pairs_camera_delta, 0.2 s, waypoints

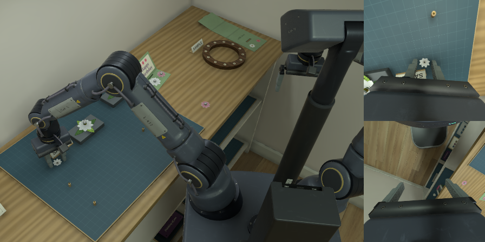R 372 -104 1257, -6 68 73, -100 -10 1, 110. L -417 131 1291, -6 69 73, -79 41 -46, 37. Base. Camera 1930, 6 -68 -73

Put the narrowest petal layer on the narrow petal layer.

R: position x=+0 y=+0 z=+0 rotation rx=+0.1 ry=+0.0 rz=+0.0 | L: position x=+0 y=-3 z=-3 rotation rx=+0.1 ry=-0.4 rz=-0.3 grip=-12 | base forward=+0 left=+0 turn_left=+0.0
